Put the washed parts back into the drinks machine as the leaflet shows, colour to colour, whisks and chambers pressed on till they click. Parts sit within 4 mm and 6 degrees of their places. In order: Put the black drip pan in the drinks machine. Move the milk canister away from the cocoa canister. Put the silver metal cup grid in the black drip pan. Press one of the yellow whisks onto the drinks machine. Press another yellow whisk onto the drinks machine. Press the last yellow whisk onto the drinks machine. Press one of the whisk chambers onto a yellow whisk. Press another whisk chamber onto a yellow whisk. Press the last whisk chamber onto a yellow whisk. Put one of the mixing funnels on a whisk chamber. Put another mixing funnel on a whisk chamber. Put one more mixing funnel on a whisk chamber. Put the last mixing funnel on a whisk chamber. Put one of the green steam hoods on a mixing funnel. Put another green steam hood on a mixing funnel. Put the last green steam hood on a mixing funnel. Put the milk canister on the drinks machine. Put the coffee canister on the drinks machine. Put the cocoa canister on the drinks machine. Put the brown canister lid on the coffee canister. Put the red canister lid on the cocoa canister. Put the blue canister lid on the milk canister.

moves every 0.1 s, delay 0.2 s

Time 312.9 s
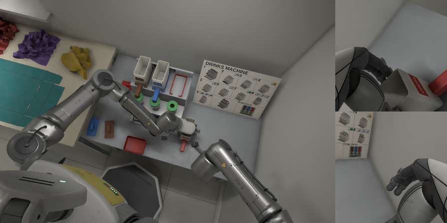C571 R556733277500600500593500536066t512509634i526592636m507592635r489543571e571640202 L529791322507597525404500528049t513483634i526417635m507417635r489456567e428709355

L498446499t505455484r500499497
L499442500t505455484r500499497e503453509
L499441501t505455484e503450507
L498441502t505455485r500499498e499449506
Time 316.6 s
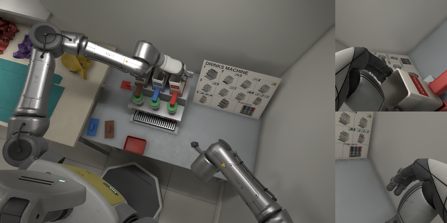C571 R556733276500600500593500536066t512509634i526592636m507592635r489543571e571640202 L512729372519597516405514527049t513483634i526417635m507417635r489454560e394659369

L500501501501500504500t505455484
L504503496503500507500t505455485
L507504493506500508500t505455484
L507507490508500507500t505455484
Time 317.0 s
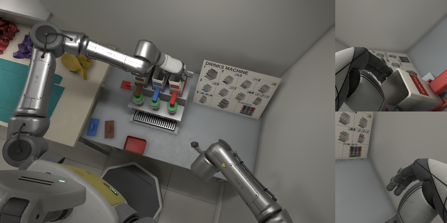C571 R556733276500600500593500536066t512509634i526592636m507592635r489543571e571640202 L512730373515597517404510527049t513482634i526417635m507417635r489454560e395659369

L504505493506500505500t505455484
L500502497t505455484
L498500499500500500500t505455484
Lt505455484
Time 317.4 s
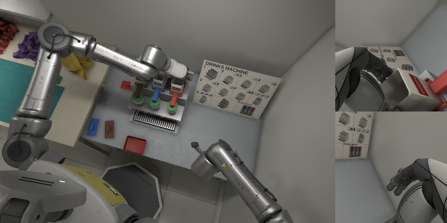C571 R556733276500600500593500536066t512509634i526592636m507592635r489543571e571640202 L515732370506597525404499527049t513483634i526417635m507417635r489454560e403657367

Lt503465491i498518497m499518495
Lt501488499i499506500m500506499
Lt500501500i500499500m501500500
Lm500499500
L498501500i500499500
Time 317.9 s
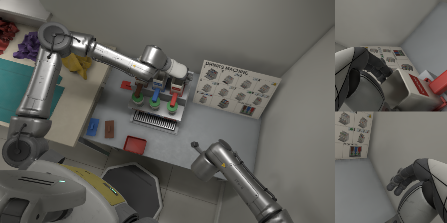C571 R556733276500600500593500536066t512509634i526592636m507592635r489543571e571640202 L514732370507597525404500527052t513484634i526416636m507416635r489454560e403657367

Lt500500499i500499500m500499500
Lt500502500i500497500m500497500
Lt499506500i500493500m500494500r500501503
Lt499508500i500491500m500491500r500502506
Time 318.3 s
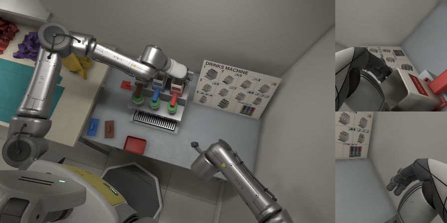C571 R556733276500600500593500536066t512509634i526592636m507592635r489543571e571640202 L514733370507597525404500527055t513485633i526414636m507414635r489454560e403657367

Lt499505500r500503507
Lt500501500i500498500m500498500r500501506
Li500501500m500501500r500500505
L499497499i500502500m500502500r500500503
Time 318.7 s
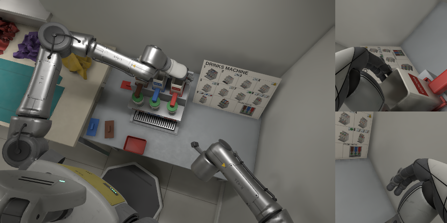C571 R556733276500600500593500536066t512509634i526592636m507592635r489543571e571640202 L514733370507597525404500527071t512492634i526405636m507405635r489457568e403657367

L499490499t500499500r500500502
L499481499
L498471499e501480495
L497466499500502501500
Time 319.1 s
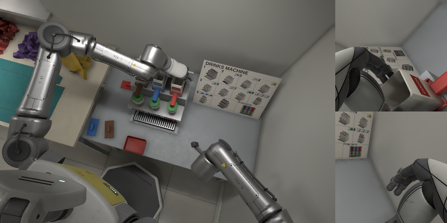C571 R556733277500600500593500536066t512509634i526592636m507592635r489543571e571640202 L515729370507597525404500527068t512491634i526407636m507407636r489456571e402655367

L491471497500505501500
L483481493499509500500
L470492489499514500500
L460498486498517501500
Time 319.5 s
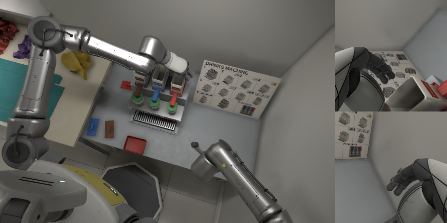C571 R556733276500600500593500536066t512509634i526592636m507592635r489543571e571640202 L513719369507597524405499532068t512491634i526407636m507407636r489456571e401648365

L457501484498518501500
L458501484498519501500
L461502485498520502500e473509502
L463503485498520502500
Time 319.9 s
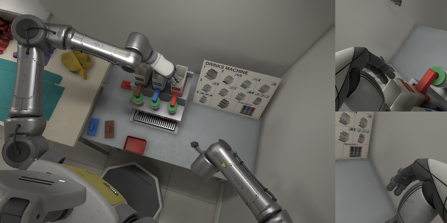C571 R556733277500600500593500536066t512509634i526592636m507592635r489543571e571640202 L496718363513597520417500556068t512491634i526407636m507407636r489456571e384650367

L465503486498519502500
L465504487498519502500
L466505487498520503500
L467506487498520503500
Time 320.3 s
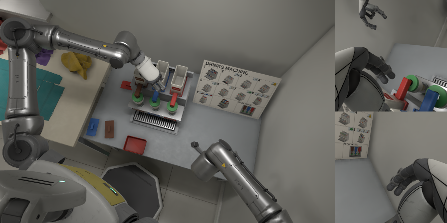C571 R556733276500600500593500536066t512509634i526592636m507592635r489543571e571640202 L482719357516598514436499576068t512491634i526407636m507407636r489456571e374653367

L468507488498519502500
L469508489499519502500e491507500
L470510489499519503500
L471511488499520503500
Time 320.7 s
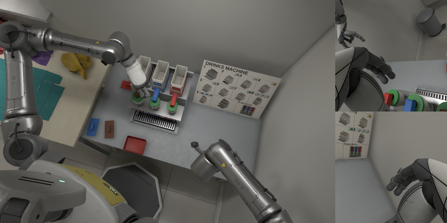C571 R556733277500600500593500536066t512509634i526592636m507592635r489543571e571640202 L469722352517598508459500591068t512491634i526407636m507407636r489456571e368657367

L472512489499520503500
L473513490499519503500
L474515490499519503500
L475516490500519502500e500506501
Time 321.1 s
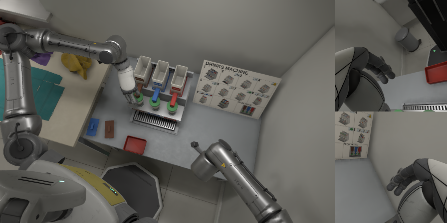C571 R556733276500600500593500536066t512509634i526592636m507592635r489543571e571640202 L459726349516599503482499598068t512491634i526407636m507407636r489456571e366659367

L476517490500519502500
L476518490500519503500
L477520490500520503500
L479520491501519502500
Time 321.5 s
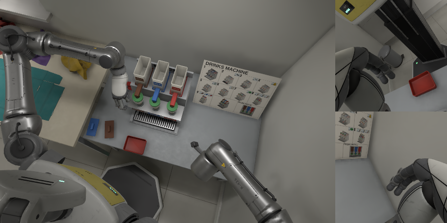C571 R556733276500600500593500536066t512509634i526592636m507592635r489543571e571640202 L448734344513599499512500599068t512491634i526407636m507407636r489456571e364663368

L480521492501519502500
L480521492501519502500
L480523491501519503500
L481524492501519502500e510511503
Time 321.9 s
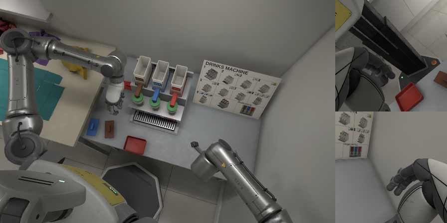C571 R556733277500600500593500536066t512509634i526592636m507592635r489543571e571640202 L441742341511599496536499593068t512491634i526407636m507407636r489456571e365667368

Re501501502 L482525492501519502500
L483525493501519502500
L483526492501519502500
L483526493502519501500
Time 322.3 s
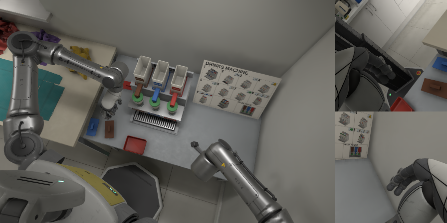C571 R556733277500600500593500536066t512509634i526592636m507592635r489543571e571640202 L433752338507600495560500580068t512491634i526407636m507407636r489456571e368671369

L483528492502519501500e509517501
L483529492502519501500e509517501
L483530492502519501500e509520500
L483532492502519501500e507522500
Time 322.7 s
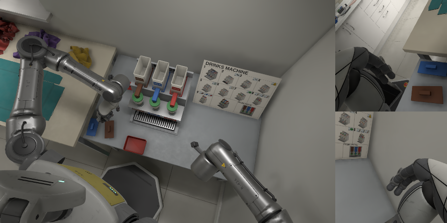C571 R556733276500600500593500536066t512509634i526592636m507592635r489543571e571640202 L425765335503600496582500558068t512491634i526407636m507407636r489456571e371680370

L483534493502519501500
L483536493502519501500
L483536492502518501500
L483538492502518500500
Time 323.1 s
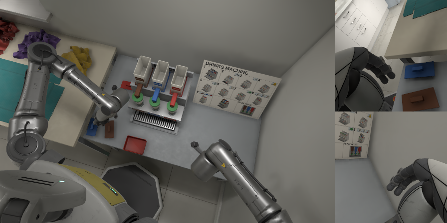C571 R556733276500600500593500536066t512509634i526592636m507592635r489543571e571641202 L419778333501600497593500537068t512491634i526407636m507407636r489456571e373688370

L485536493502515500500
L487531494502512500500
L491524496501508500500
L495517498501505500500
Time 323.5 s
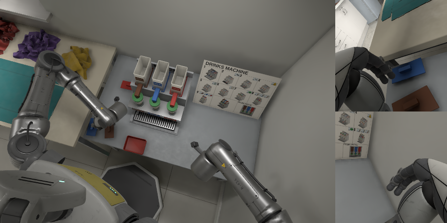C571 R556733276500600500593500536066t512509634i526592636m507592635r489543571e571640202 L413794330500600499599500512068t512491634i526407636m507407636r489456571e375702367

L498508499
hold
hold
hold
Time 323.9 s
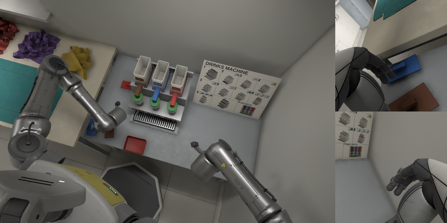C571 R556733277500600500593500536066t512509634i526592636m507592635r489543571e571640202 L412799329500600500600500508068t512491634i526407636m507407636r489456571e375705366

L500507500t501496500i500503500m500504500
L501515501500499499500t501493501i500507500m500507500
L501522500t502490501i500509500m500510500
L501524500t502489500i500510500m500511500
L501522500t502490500i500511500m500511500
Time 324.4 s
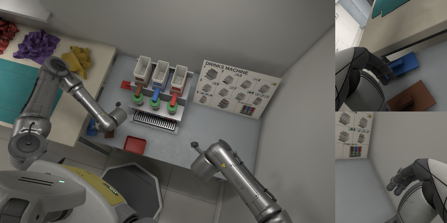C571 R556733276500600500593500536066t512509634i526592636m507592635r489543571e571640202 L412804330500600500600500509054t513484634i526414636m507414636r489456571e376708365

L500516500t501492500i500505500m500505500
L499509499t500497500i500505500m500505500
Lt500501500i500501500m500501500
Lt501491498i499507499m499507498r500500499
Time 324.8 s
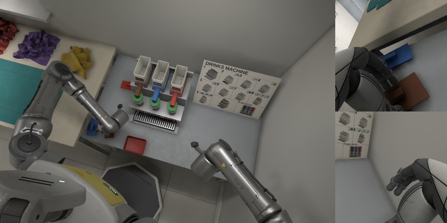C571 R556733277500600500593500536066t512509634i526592636m507592635r489543571e571640202 L412812330500600500600500508034t514474634i526423636m507424636r489456571e377713364

Lt500499500i500502500m500501500r500501500
Lt500497500i500502500m500502500r500501500
Lt500502501r500500501
Lt500497500i500504500m500504500
